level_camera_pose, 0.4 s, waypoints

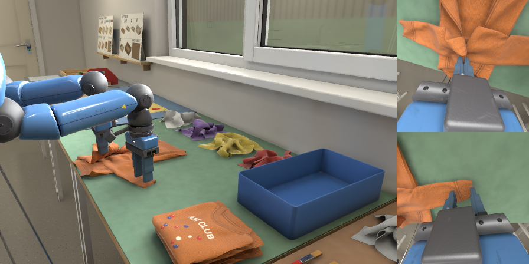R -157 402 818, 0 100 0, 68 0 -74, 35. L -306 374 945, -4 98 22, 53 20 -82, 4. Base. Camera 1209, 0 32 95, 100 0 0
R461600454500600500568500426035 L424594486496598522553520418004 B500500500

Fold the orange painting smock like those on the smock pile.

L425597485494598521553521418002
